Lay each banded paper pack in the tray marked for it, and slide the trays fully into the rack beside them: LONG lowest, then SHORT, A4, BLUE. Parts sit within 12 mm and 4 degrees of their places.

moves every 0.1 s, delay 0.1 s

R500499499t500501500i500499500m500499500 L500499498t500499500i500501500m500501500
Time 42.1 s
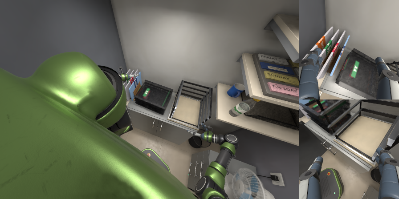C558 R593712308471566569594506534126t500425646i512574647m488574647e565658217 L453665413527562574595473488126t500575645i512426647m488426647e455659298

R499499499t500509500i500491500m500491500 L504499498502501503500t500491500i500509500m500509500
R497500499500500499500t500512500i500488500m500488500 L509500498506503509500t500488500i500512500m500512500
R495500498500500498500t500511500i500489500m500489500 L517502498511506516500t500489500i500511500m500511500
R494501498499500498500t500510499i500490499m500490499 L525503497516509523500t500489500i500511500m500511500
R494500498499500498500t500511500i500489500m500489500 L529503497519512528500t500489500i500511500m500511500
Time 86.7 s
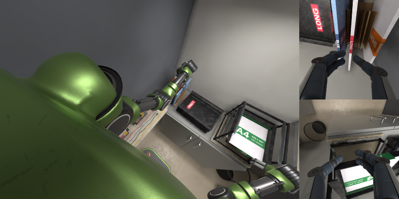C558 R675705246505592539421480558029t500476646i512522646m488522647e575656209 L573677413529594518427510568017t500517645i512483646m488484646e511632327

Rm500501500
R501499502m500501500
R500499501
hold
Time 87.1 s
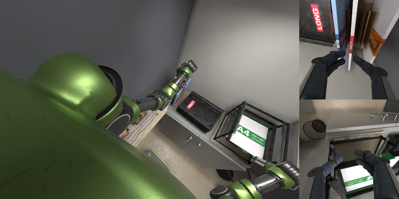C558 R677705249506592539421480558030t500476646i512522646m488523647e578656210 L573677413529594518427510568017t500517645i512483646m488484646e511632327

hold
R492496491
R483493483501501500500t500501500m500499500
R470491481501504500500
R459492489502507501500
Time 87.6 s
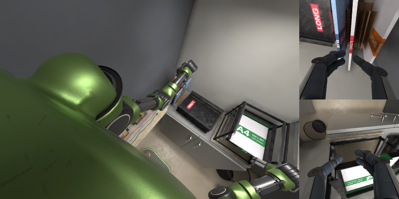C558 R674704246506592539421480559029t500476646i512522646m488523647e576656209 L573678413529594518427510568017t500517645i512483646m488484646e511632327

R449495510504513502500
R442499531506519504500
R439502548507523504500
R438504556507525505500
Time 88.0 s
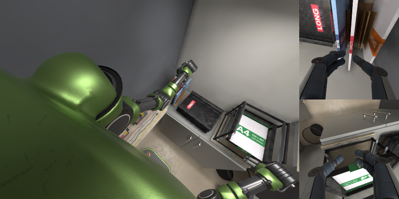C558 R660703250510590542431476568028t500477646i512522646m488522647e564660206 L573677413529594518427510568017t500517645i512483646m488484646e511632327

R438504559507525505500
R439503560508526505500
R440502560508526505500
R441502562508526505500
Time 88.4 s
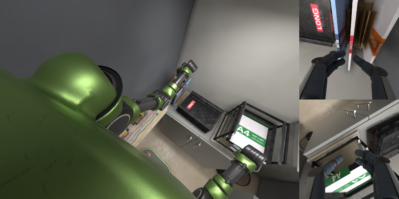C558 R641704268517588545453467582028t500477646i512522646m488522647e555662206 L573677413529594518427510568017t500517645i512483646m488484646e511632327

R442502563508526505500
R442502565508526505500
R443501566509526506500
R444500567509526506500
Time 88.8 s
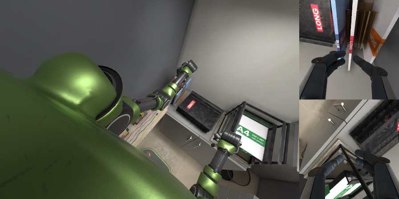C558 R624705288526585546479459589028t500477646i512522646m488522647e553662209 L573677413529594518427510568017t500517645i512483646m488484646e511632327

R445500567509526506500
R445499567508526505500
R446498568508526505500 L499499499
R446497568508526506500
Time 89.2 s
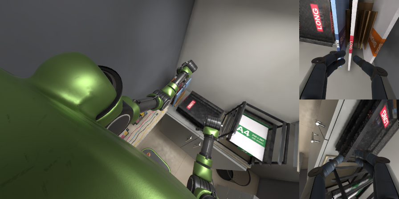C558 R605705312536582544510450586028t500477646i512522646m488522647e554659223 L573677413529594518427510568017t500517645i512483646m488484646e511632327

R447496569509526506500
R447495568508526506500
R448494567508526505500
R451493563508524505500
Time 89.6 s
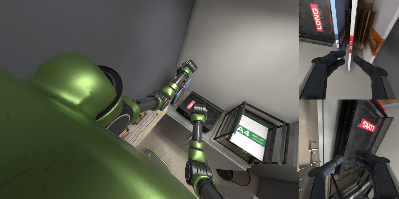C558 R591704331542581540533445576028t500477646i512522646m488522647e553655235 L573677413529594518427510568017t500517645i512483646m488484646e511632327

R458494553507521505500
R468495540506516504500
R480496524504510503500
R490497511
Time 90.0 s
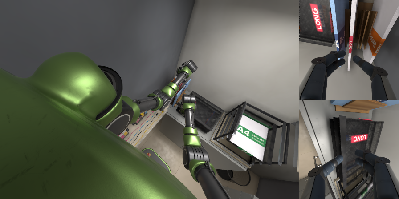C558 R579703347548580536551442563028t500477646i512522646m488522647e551646251 L573678413529594518427510568017t500517645i512483646m488484646e512632326

hold
hold
hold
hold
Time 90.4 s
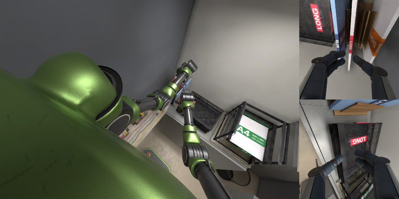C558 R577703350548580535553441561028t500477646i512522646m488522647e550644254 L573677413529594518427510568017t500517645i512483646m488484646e511632327

hold
hold
R501499498
R502499498
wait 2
